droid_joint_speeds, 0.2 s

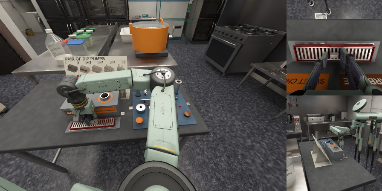R joints -3 101 -87 114 -78 88 -86, 443 392 844, 0 0 -100, -39 92 0, 35. Torso joints 601. Base. Camera 235 25 1335, 69 22 -69, 30 -95 0

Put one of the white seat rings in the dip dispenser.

[0.00, 0.01, 0.02, 0.00, 0.02, 0.01, 0.00, 0.70, 0.000, 0.000, 0.000, 0.00]
